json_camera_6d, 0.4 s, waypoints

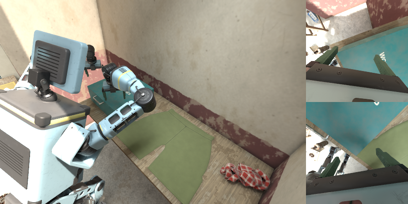R -249 -29 1067, -1 74 67, 99 -9 12, 110. L -453 -219 1283, -6 63 78, 98 -11 17, 110. Base. Camera 924, 2 -75 -66
{"right": {"position": [-0.249, -0.029, 1.067], "rotation": [-0.154, -0.664, 0.732, 0.988, -0.094, 0.123], "gripper": 0.110}, "left": {"position": [-0.453, -0.219, 1.283], "rotation": [-0.193, -0.770, 0.607, 0.979, -0.111, 0.170], "gripper": 0.110}, "base": [0.000, 0.000, 0.000]}

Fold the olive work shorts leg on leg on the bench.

{"right": {"position": [-0.256, -0.028, 1.072], "rotation": [-0.243, -0.650, 0.720, 0.970, -0.147, 0.195], "gripper": 0.110}, "left": {"position": [-0.449, -0.222, 1.294], "rotation": [-0.218, -0.772, 0.597, 0.973, -0.126, 0.191], "gripper": 0.110}, "base": [0.000, 0.000, 0.000]}
